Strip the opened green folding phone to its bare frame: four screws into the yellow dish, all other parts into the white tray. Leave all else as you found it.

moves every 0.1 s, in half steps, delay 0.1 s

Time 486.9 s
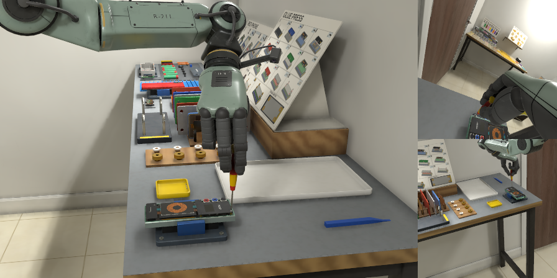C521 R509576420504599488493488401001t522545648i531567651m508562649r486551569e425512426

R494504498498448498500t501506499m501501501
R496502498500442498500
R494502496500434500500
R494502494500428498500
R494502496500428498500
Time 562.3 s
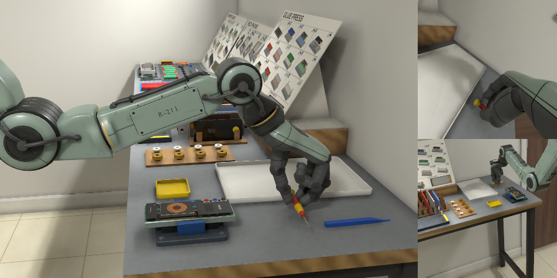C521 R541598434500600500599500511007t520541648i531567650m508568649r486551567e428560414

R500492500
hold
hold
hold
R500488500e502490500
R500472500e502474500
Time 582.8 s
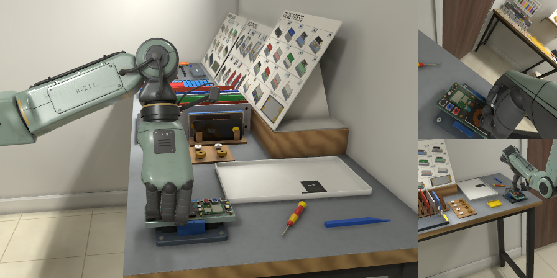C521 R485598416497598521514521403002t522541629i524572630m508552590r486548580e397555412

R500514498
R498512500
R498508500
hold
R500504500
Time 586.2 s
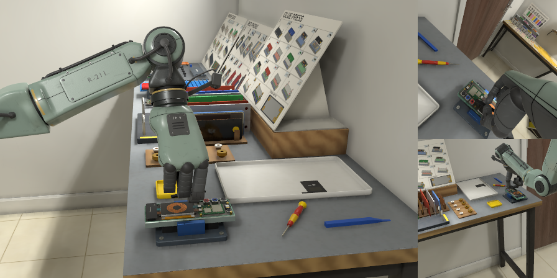C521 R491594427495598517531518407000t522544629i525566630m508554576r486551567e401553416

R550506608496464498500
R552508610496464498500
R554508610498464496500
R554508610498464496500
R550510608498466496500
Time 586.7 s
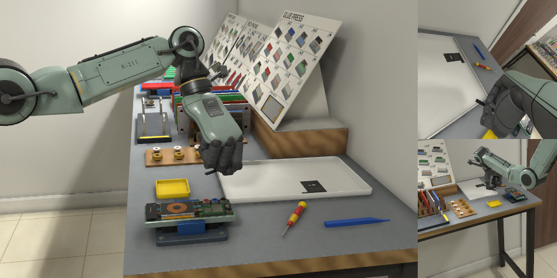C521 R505596457491599510561513422000t522544629i525566630m508554576r486551567e412547429

R543518593498470496500
R536528573500476496500
R526538553500484496500
R519542535500488498500
R509536518
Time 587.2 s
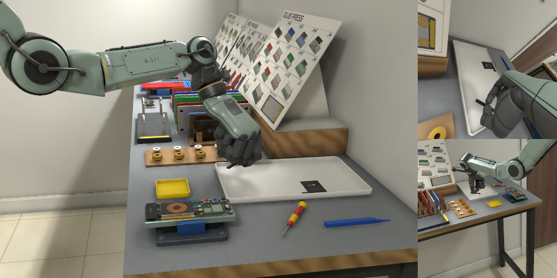C521 R515603478491599505577510437000t522544629i525566630m508554576r486551567e422537441

R502526506502498498500t501504498i501497499
R500514500t500501499i500499499
Rt500499500i500501500
hold
Rt500499500i500502500
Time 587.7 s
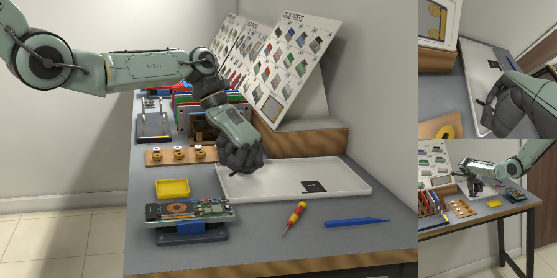C521 R516608479491599506579510439000t522544629i525566630m508554576r486551567e424535443

Rt500497500i499504500m500499504r500498504
Rt500495499i499506500m500498508r500497507
Rm500498509r500498510
Rt500498500m500500508r500499507
Ri500501500m500500506r500500505
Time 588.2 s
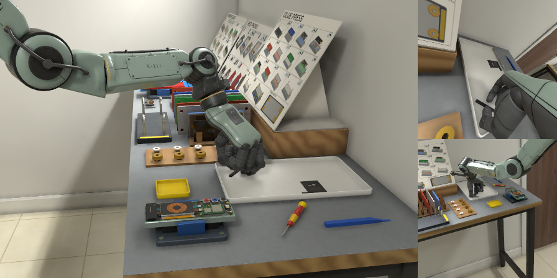C521 R516608479491599506579510439004t522539628i524572630m508552584r486548575e424536442

Rm500500503r500500503
Rm500500502
hold
Rr500500501
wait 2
R498480496t500497499i499504500
R494458490500502500500t501493499i499507500
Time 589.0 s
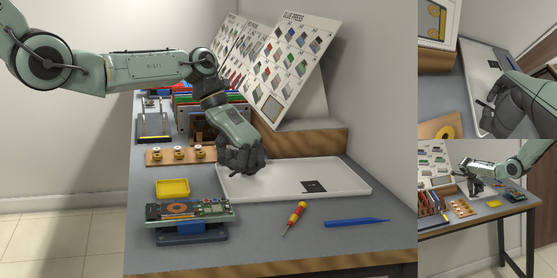C521 R515608479491599506579510439004t522539629i524573630m508552589r486548580e424536442

R483448467500510500500t501490500i499510500
R468450443498518498500t500489500i498511500
R455462418496528498500i499507500
R445478402494536500500
R441492394494540500500i500501500
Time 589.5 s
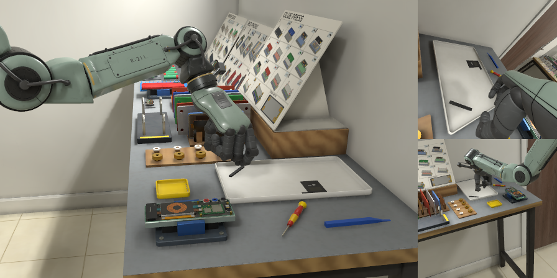C521 R508595465495600506568508427024t522527628i522586630m508552589r486548580e416543436

R439498394494542500500
R440500392492542500500
R439500394492542500500
R445504402494540498500
R453508414494536498500
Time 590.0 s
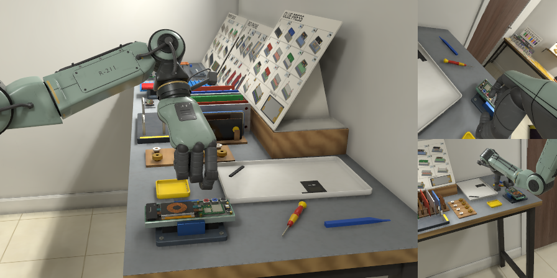C521 R492594436499600503535503406024t522526628i522587630m508552589r486548580e404551423

R462516433494530500500
R474522451496524502500
R485518471496514502500
hold
hold
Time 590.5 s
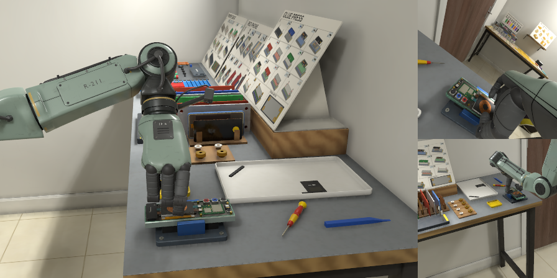C521 R484598422500600500514500401024t522526628i522587630m508552589r486548580e398554418

hold
R500508500
R500514500
R498512500
R498508500
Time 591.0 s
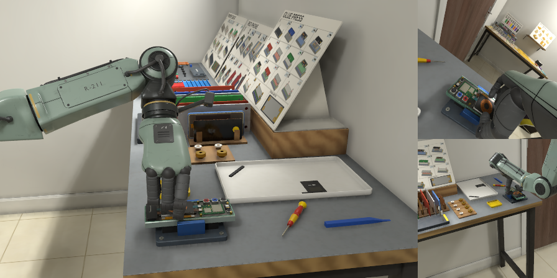C521 R484600422500600500514500401024t522526628i522587630m508552589r486548580e397554418

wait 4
R500500502
hold
R500500500
Rt500501500i500499500
Rt500504500i500495500
hold
Rt500504500i500495500
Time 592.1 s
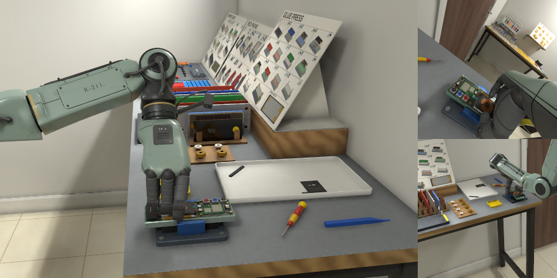C521 R484600422500600500514500401023t522527628i522586630m508552589r486548580e397554418

Ri500498500
Rt500499500r500500499
Rt501501500i501497499m500500497r500500496
Rm500500496
Rt501503499i501496499r500500496
Rt500504499m500500496r500500497
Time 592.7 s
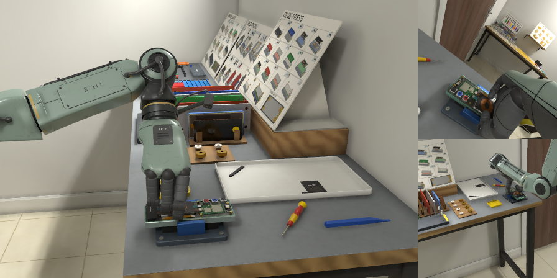C521 R484600422500600500514500401019t522529629i523581630m508552587r486549577e397554418

Ri500496499m500500496r500500497
R500496500m500500496r500501497
R500492500m500500496r500501497
R500480500
R500472500m500501497r500501497
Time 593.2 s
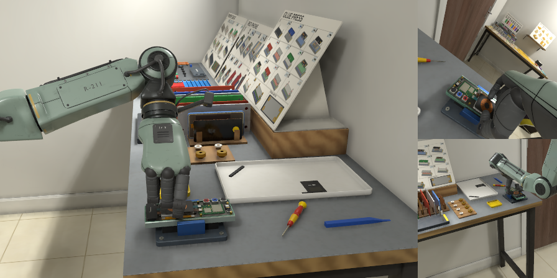C521 R484599422500600500514500401018t522530629i523581630m508552581r486549572e397554418

R500480500
hold
hold
R522494513500478500500
R543488527500456498500
